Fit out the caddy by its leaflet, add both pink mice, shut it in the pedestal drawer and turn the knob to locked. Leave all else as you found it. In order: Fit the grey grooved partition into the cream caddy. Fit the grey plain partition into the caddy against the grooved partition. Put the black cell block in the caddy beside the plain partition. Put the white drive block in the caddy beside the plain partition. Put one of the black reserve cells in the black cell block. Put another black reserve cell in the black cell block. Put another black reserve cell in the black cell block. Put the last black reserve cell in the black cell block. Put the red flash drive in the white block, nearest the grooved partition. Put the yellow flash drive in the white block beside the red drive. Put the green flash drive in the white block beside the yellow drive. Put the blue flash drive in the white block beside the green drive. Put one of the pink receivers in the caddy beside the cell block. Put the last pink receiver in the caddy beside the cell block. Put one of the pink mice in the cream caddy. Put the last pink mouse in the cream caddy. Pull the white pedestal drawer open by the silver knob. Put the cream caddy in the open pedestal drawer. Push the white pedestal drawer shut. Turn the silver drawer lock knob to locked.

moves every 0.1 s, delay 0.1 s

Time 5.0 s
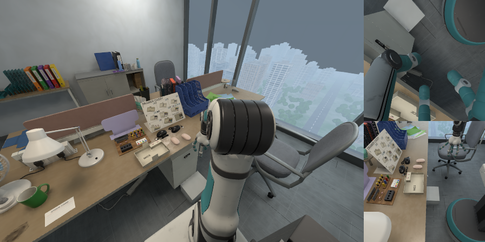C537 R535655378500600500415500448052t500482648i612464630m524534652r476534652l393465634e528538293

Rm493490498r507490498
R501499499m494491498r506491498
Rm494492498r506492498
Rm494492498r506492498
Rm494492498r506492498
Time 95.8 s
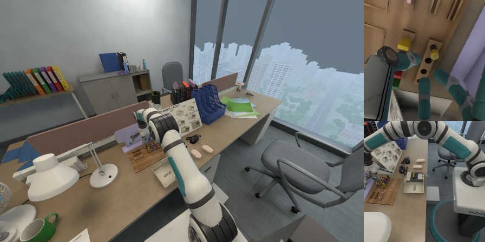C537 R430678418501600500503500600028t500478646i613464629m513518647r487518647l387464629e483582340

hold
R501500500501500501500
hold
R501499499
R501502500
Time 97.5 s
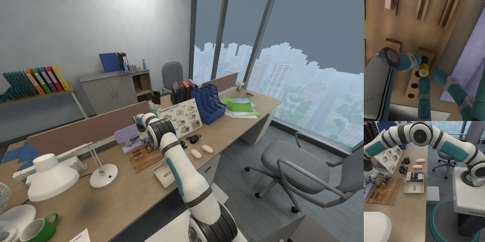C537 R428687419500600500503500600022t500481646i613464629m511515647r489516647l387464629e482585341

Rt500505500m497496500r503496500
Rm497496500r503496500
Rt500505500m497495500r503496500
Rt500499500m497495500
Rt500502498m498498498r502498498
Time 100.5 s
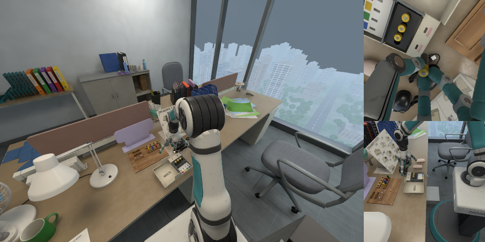C537 R491666392499600501473499596011t500487647i602467638m508510646r492511647l398467638e515545312

R523526490500497499500
R511531495500498499500
R504526498
R501516499
R500506499
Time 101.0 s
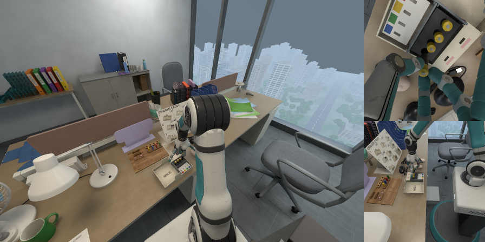C537 R503678387500600500468500595011t500487647i602467638m508510646r492511647l398467638e518546315

hold
hold
R500500500
R499502500499500498500
R499503499498500497500
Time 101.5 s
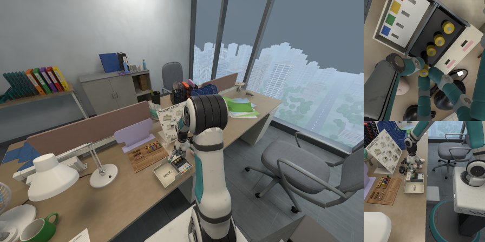C537 R502680387501600500468500595011t500487647i602467638m508510646r492511647l398467638e518546316

R500502499m500498500
R501502499
R501502499
R501502499
R501502499
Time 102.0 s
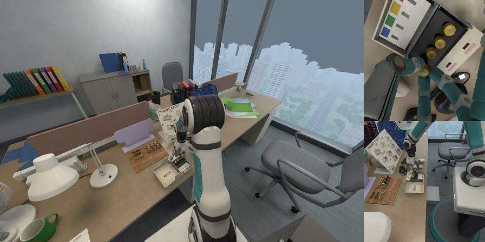C537 R502682387503600498468503595011t500487646i602467638m508510647r492511647l398467638e517547318

R501503499
hold
Rm498499498
hold
hold
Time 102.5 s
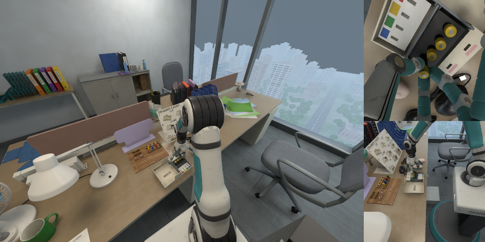C537 R502683387503600498468503595011t500487646i602467638m509510647r491511647l398467638e516548319

R500496499501500501500
R500493499502500501500
R501495499503500502500
R501498499503500502500
R502500498504500502500m497499499r502497498
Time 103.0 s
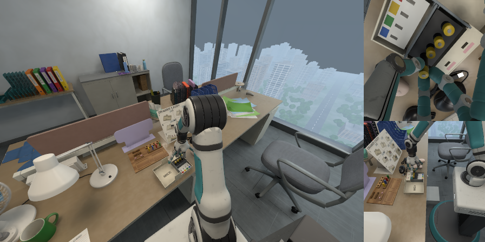C537 R502682387501600501468499595011t500487646i602467638m508510646r491511647l398467638e517547317

R502500498504500502500
hold
hold
hold
R500499500
R500499501499500499500
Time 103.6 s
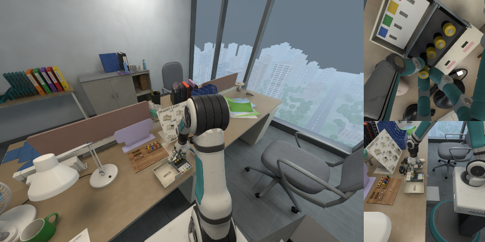C537 R502682387499600505468495595011t500487646i602467638m507511646r491511647l398467638e518546315

R500500501
R500501500499500499500
R501502499
R501502499
R501502499m499499499r504497498
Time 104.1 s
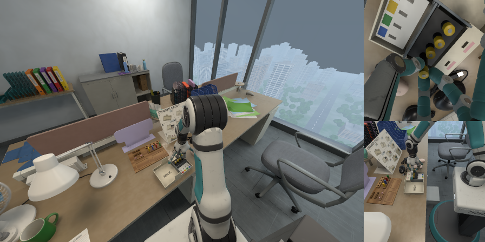C537 R502683387501600504468497595011t500487646i602467638m507511646r491511647l398467638e517546316

R501502499
R500502499
hold
hold
R501499500
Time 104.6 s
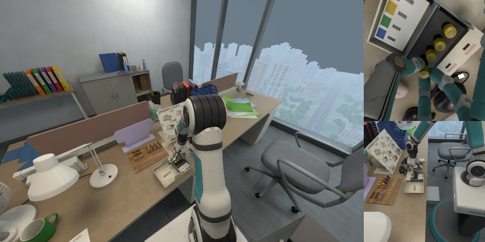C537 R502684387501600504468497595011t500487646i602467638m508511646r492512647l398467638e517547317

hold
R501501499
R501503499
R502505499
R501507500
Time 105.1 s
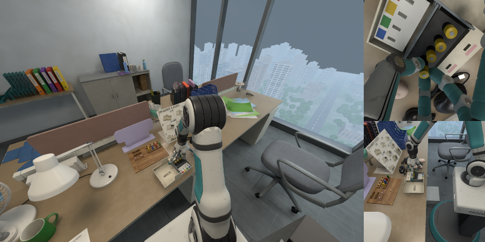C537 R502685387501600504468497595011t500487646i602467638m508511646r492512647l398467638e517547317

R501506500
R501504499
R501502499
hold
hold
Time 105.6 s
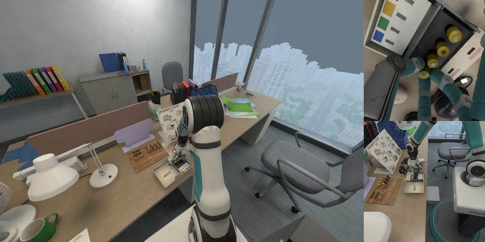C537 R502688387501600504468497595011t500487646i602467638m508511646r492512647l398467638e517548320

hold
Rt500498500m501501500r499501500
hold
hold
Rt500498500m501501500r499501500
